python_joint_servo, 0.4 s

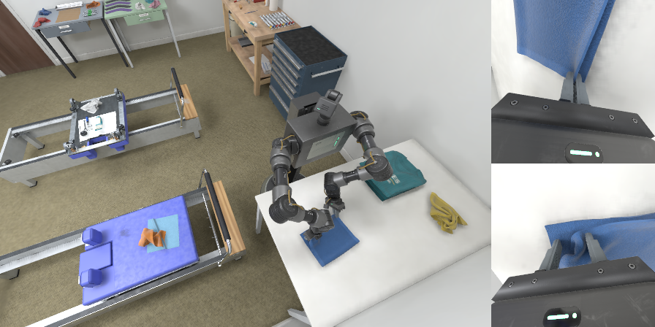R joints 102 32 -123 107 -62 3 152, 497 -252 819, -1 0 -100, -20 98 0, 46. L joints 103 -23 -124 108 -73 -24 -41, 458 -35 822, 55 5 -83, -82 -11 -56, 3. Torso joints 675. Base. Camera 637 -698 2081, -51 20 -84, 39 92 -2
right.servo_j([1.780, 0.555, -2.143, 1.872, -1.079, 0.045, 2.650])
right.gripper.move(0.046)
left.servo_j([1.794, -0.403, -2.171, 1.877, -1.281, -0.414, -0.709])
left.gripper.move(0.003)
torso.move(0.675)
base.move(0.000, 0.000, 0.000)

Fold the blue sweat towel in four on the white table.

right.servo_j([1.786, 0.557, -2.142, 1.876, -1.085, 0.048, 2.651])
left.servo_j([1.794, -0.405, -2.172, 1.877, -1.283, -0.416, -0.707])
left.gripper.move(0.000)
